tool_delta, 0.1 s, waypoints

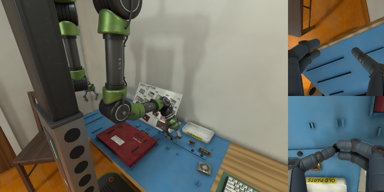R 174 595 658, 6 100 -5, -74 8 67, 2, tips 0 -10 129, 12 10 130, -12 9 130. L -490 545 1131, -1 100 0, 95 0 31, 61, tips 0 39 146, 12 -38 147, -12 -38 147. Base. Camera 652, 0 41 91, 100 0 0

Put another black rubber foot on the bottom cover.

R533551496500501499498t500502499i500499499m500499499 L500500500500500500499i500500500m500500500 B500500500
